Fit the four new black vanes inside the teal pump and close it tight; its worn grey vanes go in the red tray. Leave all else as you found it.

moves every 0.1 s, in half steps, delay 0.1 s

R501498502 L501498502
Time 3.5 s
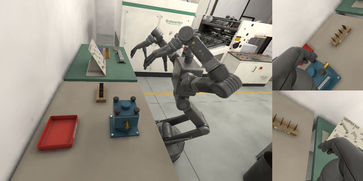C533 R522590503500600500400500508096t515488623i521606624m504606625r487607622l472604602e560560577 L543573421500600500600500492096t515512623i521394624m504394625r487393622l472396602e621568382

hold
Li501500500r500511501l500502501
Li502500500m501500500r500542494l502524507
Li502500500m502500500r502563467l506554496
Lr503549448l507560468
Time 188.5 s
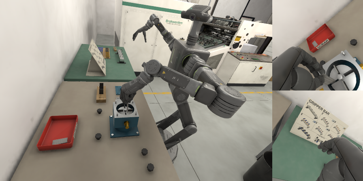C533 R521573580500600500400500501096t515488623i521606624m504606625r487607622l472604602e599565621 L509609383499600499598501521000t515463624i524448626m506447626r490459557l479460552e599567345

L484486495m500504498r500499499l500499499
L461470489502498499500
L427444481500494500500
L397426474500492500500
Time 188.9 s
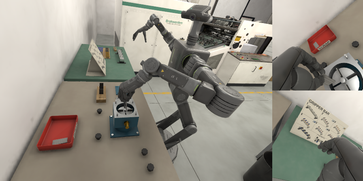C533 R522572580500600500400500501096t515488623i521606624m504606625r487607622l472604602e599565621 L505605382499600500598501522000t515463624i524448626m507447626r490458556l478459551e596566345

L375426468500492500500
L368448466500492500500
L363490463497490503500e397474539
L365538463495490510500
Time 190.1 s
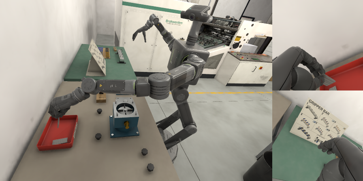C533 R521573580500600500400500501096t515488623i521606624m504606625r487607622l472604602e599565621 L427628361471595488587532538000t515463624i524448626m507447626r490458556l478458551e540575372

L499520496497500505500
hold
hold
hold
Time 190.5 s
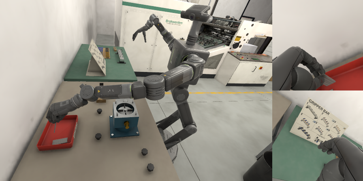C533 R521573580500600500400500501096t515488623i521606624m504606625r487607622l472604602e599565621 L424634360467593486586536537000t515463624i524448626m507447626r490458556l478458551e538579375

hold
hold
hold
L504496501
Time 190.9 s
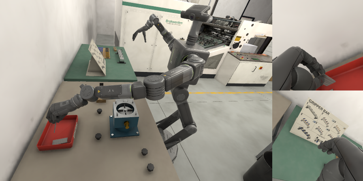C533 R521573580500600500400500501096t515488623i521606624m504606625r487607622l472604602e599564621 L424634360467593486586536537000t515463624i524448626m507447626r490458556l478458551e538579376

Lt502492498i498504498m499505497r500499499
L504496499
hold
hold
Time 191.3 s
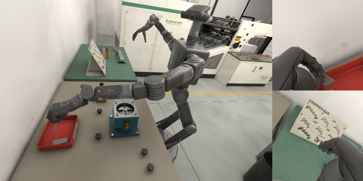C533 R521573580500600500400500501096t515488623i521606624m504606625r487607622l472604602e599564621 L425634360467593486585536538000t515463624i524448625m506448625r490457556l478458551e538579375

L502512499
L500528500
L500538500
L500538500
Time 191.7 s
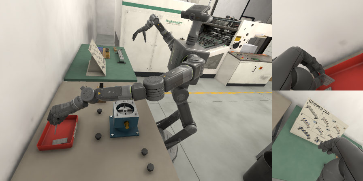C533 R521573580500600500400500501096t515488623i521606624m504606625r487607622l472604602e599564621 L424638361467593486586536537000t515463624i524448625m506448625r490457555l478458551e538581376

L502534499
L502526499
L502516499
L503508501t501494498i499503499m500503499
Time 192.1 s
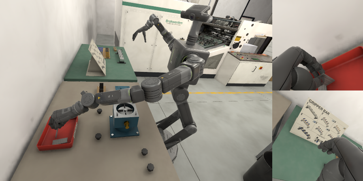C533 R521573580500600500400500501096t515488623i521606624m504606625r487607622l472604602e599564621 L424645360467593486586536538000t515463624i524448625m506448625r490457555l478458551e537585379

L502502499t500498500i500501500m500501500
Lt500501500i500499500m500499500
L502498499t500501500i500499500
Lt500502500i500498500m500498500
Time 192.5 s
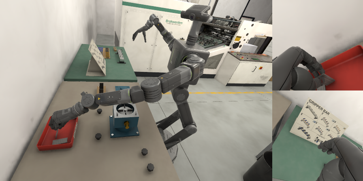C533 R521573580500600500400500501096t515488623i521606624m504606625r487607622l472604602e599564621 L424646360467593486586536537003t515464624i524447626m506447625r490457555l478458551e536586380

Lt500502500i500497500m500497500
Lt500505500i500493500m500493500r500501501l500501501
Li500492500m500493500r500501502
Lt500502500r500501505l500501504
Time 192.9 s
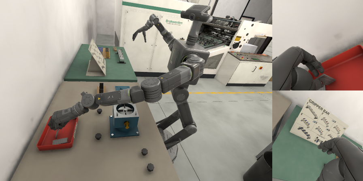C533 R521573580500600500400500501096t515488623i521606624m504606625r487607622l472604602e599564621 L424646360467593486586536537012t515468624i524441626m506441625r490458556l478459551e536586380

Lm500497500r500501504
Lr500501507l501501506
hold
Lr500501504l501501504
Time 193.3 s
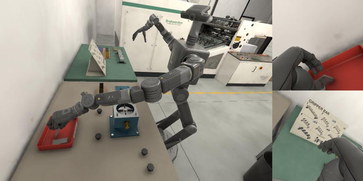C533 R521573580500600500400500501096t515488623i521606624m504606625r487607622l472604602e599564621 L424646360467593486586536537017t515469624i524437626m506437625r490459563l479460557e536586380

hold
Ll500500501
hold
hold
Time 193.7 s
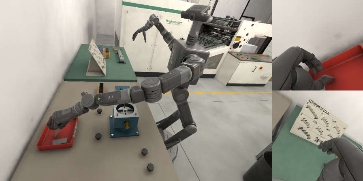C533 R521573580500600500400500501096t515488623i521606624m504606625r487607622l472604602e599564621 L424646360467593486586536537017t515469624i524437626m506437625r490460566l479461559e536586380

hold
hold
hold
hold
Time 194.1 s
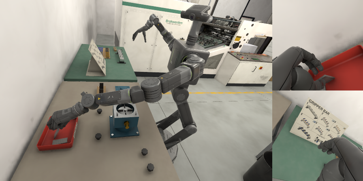C533 R521573580500600500400500501096t515488623i521606624m504606625r487607622l472604602e599564621 L424646360467593486586536537017t515469624i524437626m506437625r490460566l479461560e536586380

hold
hold
hold
L502486499
